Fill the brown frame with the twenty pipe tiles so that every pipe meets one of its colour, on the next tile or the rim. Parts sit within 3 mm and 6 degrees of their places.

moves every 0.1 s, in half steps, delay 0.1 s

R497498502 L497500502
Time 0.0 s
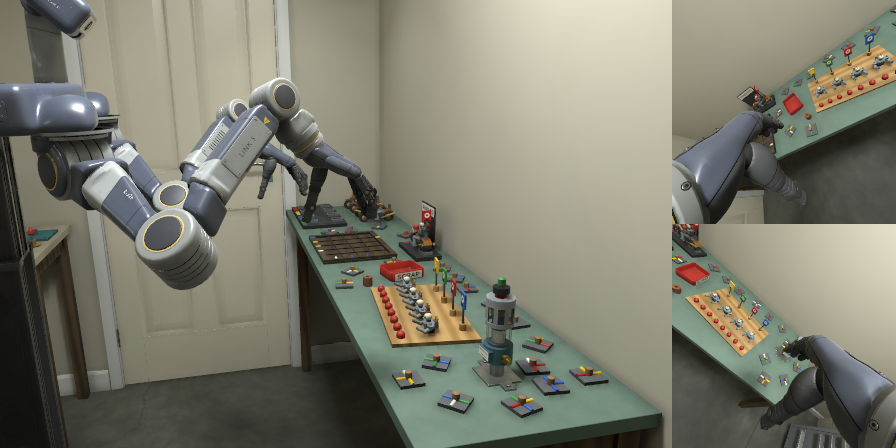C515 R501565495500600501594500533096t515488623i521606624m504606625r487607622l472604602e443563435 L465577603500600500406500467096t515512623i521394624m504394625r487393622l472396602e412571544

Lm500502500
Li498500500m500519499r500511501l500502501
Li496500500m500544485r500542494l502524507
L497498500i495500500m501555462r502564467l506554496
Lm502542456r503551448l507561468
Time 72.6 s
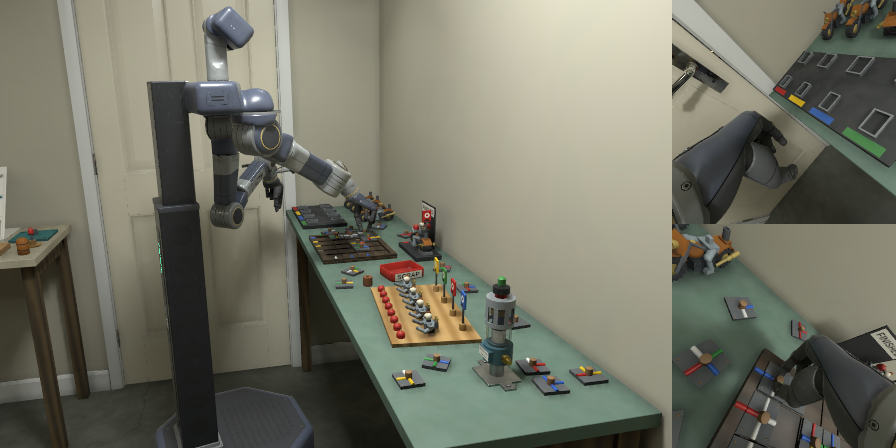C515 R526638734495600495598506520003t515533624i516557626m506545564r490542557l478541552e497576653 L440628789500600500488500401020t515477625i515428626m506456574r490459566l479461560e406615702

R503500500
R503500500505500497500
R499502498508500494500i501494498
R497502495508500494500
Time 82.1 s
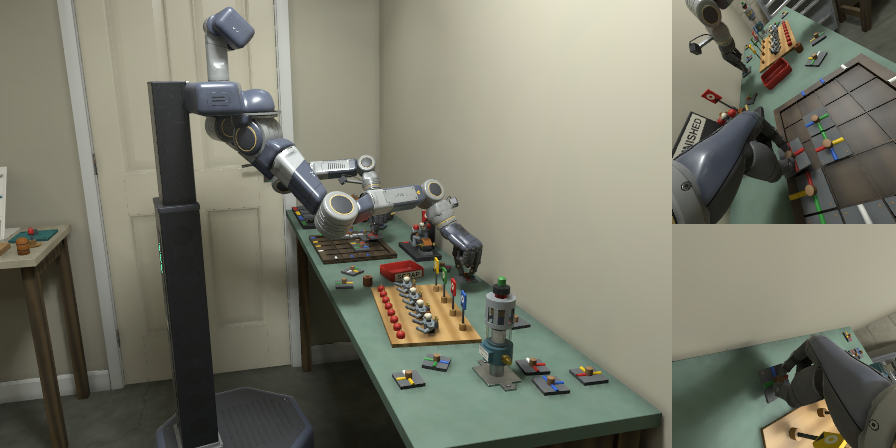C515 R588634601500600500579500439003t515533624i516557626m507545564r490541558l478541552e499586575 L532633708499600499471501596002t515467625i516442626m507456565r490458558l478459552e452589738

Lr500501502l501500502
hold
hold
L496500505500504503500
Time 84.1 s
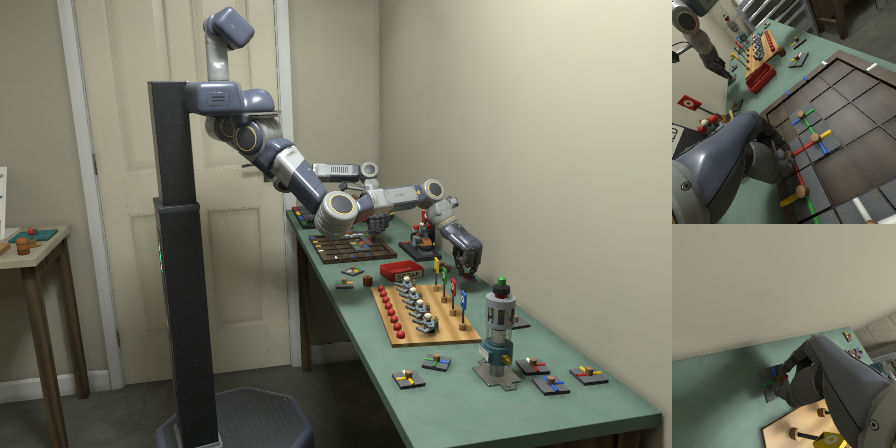C515 R588634601500600500579500439003t516533624i516557626m507545564r490542557l478541552e499586575 L530639708499600499481501598003t515467624i516442625m507456567r490459560l479459554e454589738

R489482520500482500500 L497498500t500499500i500502500m500500501
R484476533500470500500 Lt500501500i500499500m500500499
R478470545500458500500 Lt500502500i500498500m500500499
R466464559500442500500e484496474 L497496502t501503500i500496500
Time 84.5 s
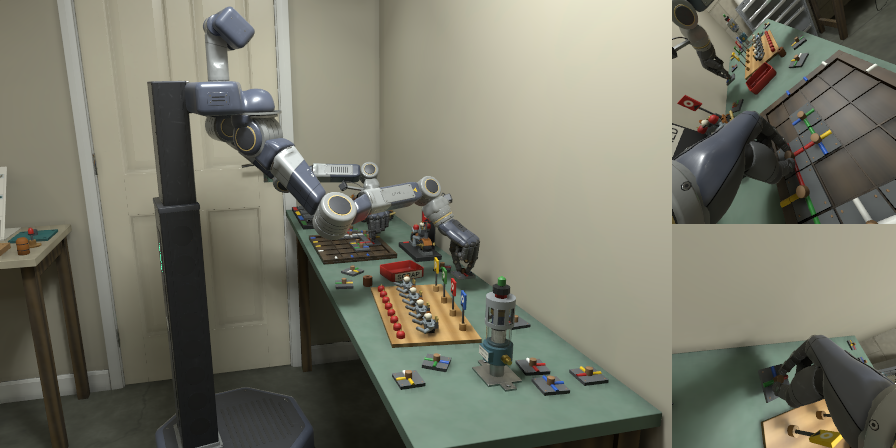C515 R587631605500600500587500450003t516533624i516557626m507545564r490542557l478541552e498586574 L530639708499600499481501598004t515468624i516442626m507456568r490459560l479459554e454589738

R455464571500430500500e484494470 L496492501t500504500i499495500
R450470575500426500500e484496474 L497484500t500509500i499489500m500501503r500500502l500500502
R445480575500426500500e488496479 L497476502t500507500m500501505l500501504
R442488578501424502500e491492484 L493466507500494500500m500500505
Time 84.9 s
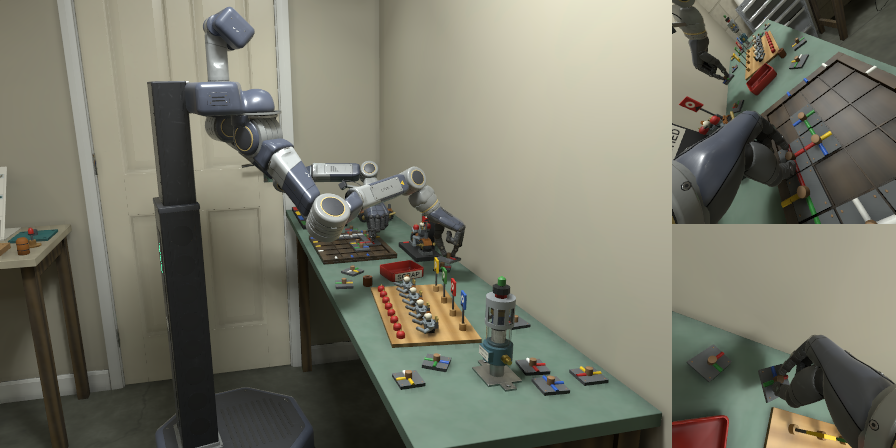C515 R578624620500600500600500498003t516533624i516557626m507545564r490542557l478541552e494586568 L530638708499600499481501598012t515473624i515436626m507456567r490459560l479459555e454588738

R439494580501422502500e499490488 L486460515500486500500m500501503r500500502l500501503
R439498580500422500500e505488494 L470456531500474500500m499500502r500500502
R439500580500422500500e516486501 L456458548500460500500m499500502r500500502
R438498583501422502500e524484510 L440472567500444500500r500500502
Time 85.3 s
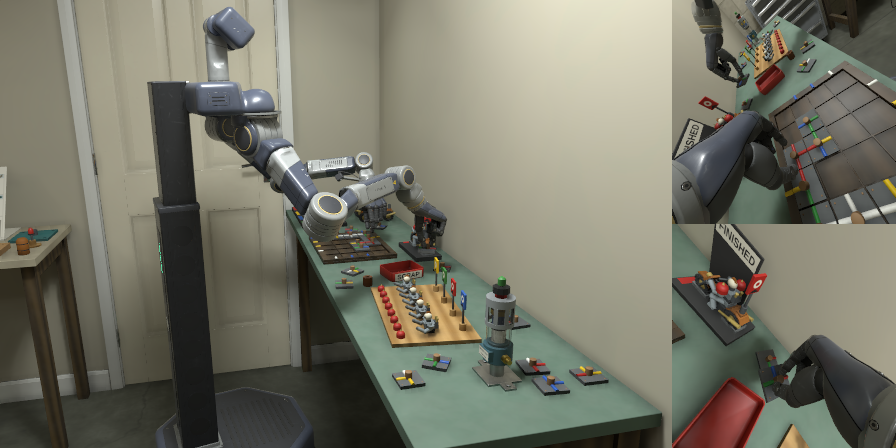C515 R566623637500600499584500554003t516533624i516557626m507545564r490542557l478541552e493584565 L527629712499600499471500596019t515477624i515429626m507457573r490459563l478461559e448590742

R438500583501424502500e531486520 L428490578500432500500
R440502582501424502500e536488531 L424498583502426499500m500500501r500501501
R443504579501424502500e540488543 L424500583503426500500r500501501
R447506577503424500500e543490553 L424500583501426502500
